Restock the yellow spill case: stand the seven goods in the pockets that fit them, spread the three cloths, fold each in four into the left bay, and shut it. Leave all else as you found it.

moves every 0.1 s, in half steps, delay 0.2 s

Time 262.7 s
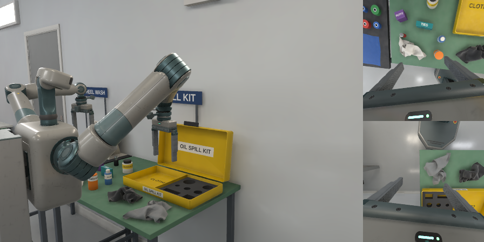C509 R480597582500600500436500577128e493499503 L347590706499600507589504455128e275526658

L463558483492494497500e464562498
L470560480492496497500e470566503
L479560477492498497500e475570507
L488560476494500498500e481568509
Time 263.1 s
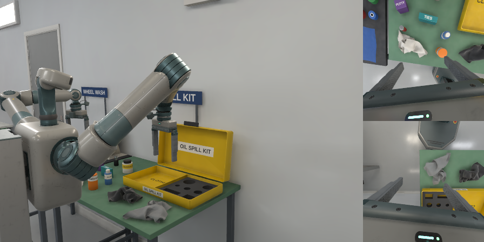C509 R480597582500600500436500577128e493500503 L340600704501600503591500459128e268535656

L498560476494502498500e486568512
L505558476494502498500e494566515
L512556474494504498500e497566518
L519554474494506498500e505564521
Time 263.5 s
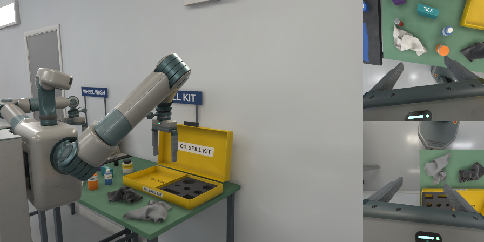C509 R480596582500600500436500577128e493500503 L338610701503600500591497459128e263545656

L525550473494508498500e508564523
L528546476496510499500e514558525
L531542475497510498500e515554523
L535538476498510499500e521546525
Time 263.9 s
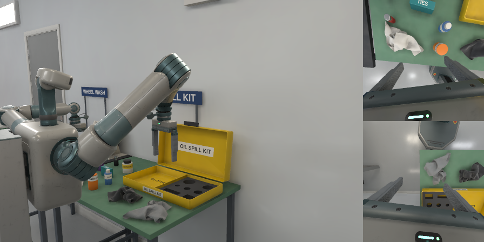C509 R480597582500600500436500577128e493500503 L341619697504600496590494456128e263555659

L537534477498510499500e523542527
L538530478500512500500e526540529
L538526478500512500500e527534527
L538522478500512500500e527530527
